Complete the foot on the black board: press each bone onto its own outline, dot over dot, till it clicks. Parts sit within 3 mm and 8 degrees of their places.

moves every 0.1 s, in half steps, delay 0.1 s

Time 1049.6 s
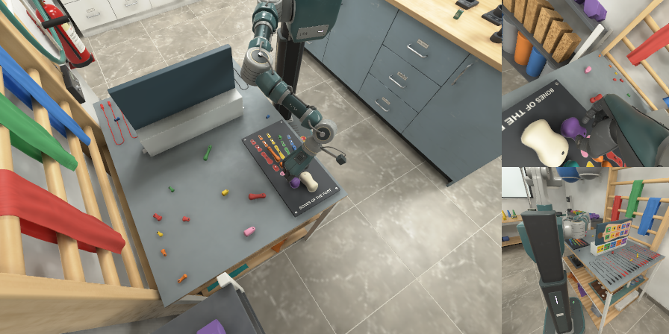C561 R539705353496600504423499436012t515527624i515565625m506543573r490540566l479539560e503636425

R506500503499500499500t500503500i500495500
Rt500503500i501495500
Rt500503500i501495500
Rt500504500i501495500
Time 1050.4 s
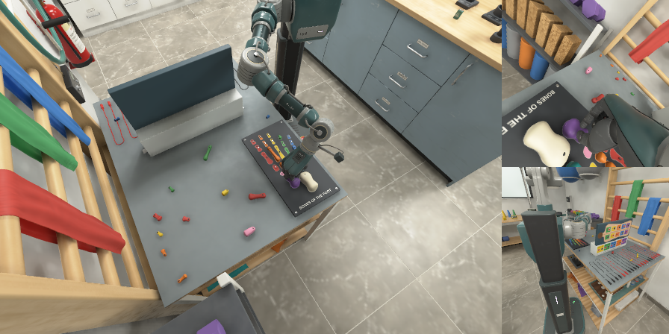C561 R539705352499600502423500436000t515535624i516554626m507543574r490540566l479539560e501636425

R503520503t500504500
R504530504t500501499i500497499
R503536503t501507497i501490497m500500499r500500499l500500498e511516497
R503542503i502489497m500500497r500500497e510514499
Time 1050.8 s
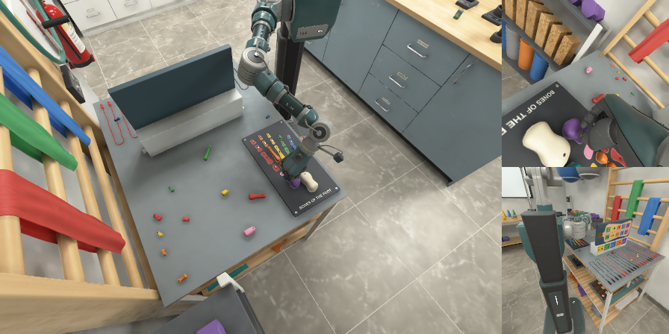C561 R539706352499600500423499436000t514537625i516555626m507543574r490540566l479539560e501637425

Rl500500497
Rt502509498m500500497r500500497
R506542503m500500497l501500498
hold
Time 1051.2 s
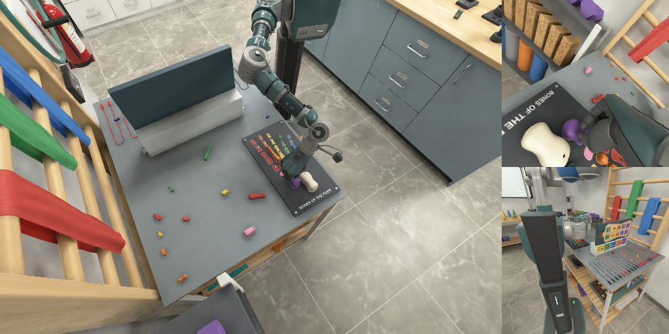C561 R538706352499600499423499437000t514535624i516553626m507543571r490540563l478540557e502637425

R506538503r500501498l500501498
R506520503
R503496503504500501500r500501499
R489460500503506506500t502504498i501497498m500500501r500500501l501499501
